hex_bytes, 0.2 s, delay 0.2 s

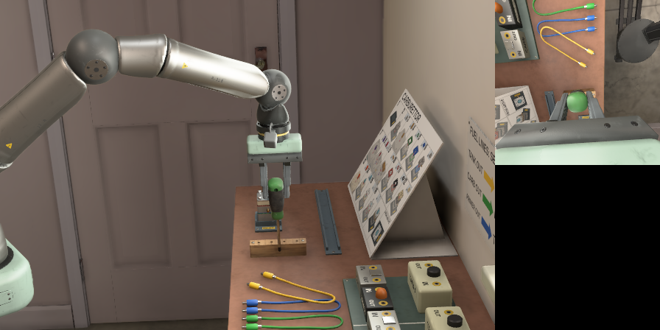R 26 665 1595, 0 100 0, -100 0 1, 33. Base. Camera 845, -2 35 94, 100 5 0

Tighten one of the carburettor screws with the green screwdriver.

7237FE7FF808813803BAE800800800
